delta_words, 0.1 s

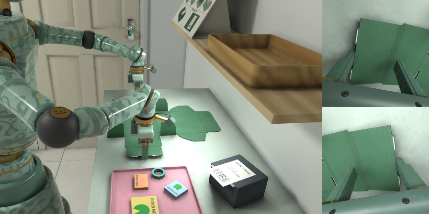R -41 542 793, -3 98 19, 13 19 -97, 71. L -96 542 1218, 2 99 -17, 13 -17 -98, 71. Base. Camera 1366, 1 43 90, 100 -3 0

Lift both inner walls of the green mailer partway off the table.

R left 1 up 14 away 4 tipaway 9 ccw 1 tipleft 1 close 1 L up 14 near 3 tipnear 9 tipright 1 close 1 B500500500
